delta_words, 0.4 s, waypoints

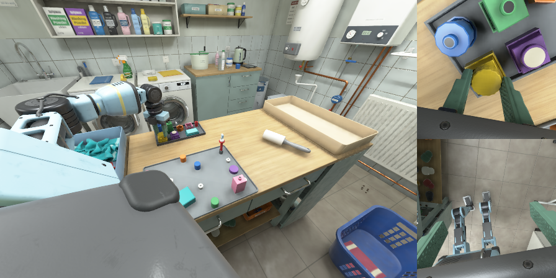R 327 127 -44, 0 100 0, 68 0 -73, 110. L -243 419 582, 1 100 0, 95 -1 -32, 38. Base. Head 47 38. Camera 470, 0 62 79, 100 0 0

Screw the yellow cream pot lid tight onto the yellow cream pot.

R right 0 L down 3 tipaway 0 close 10 B500500500
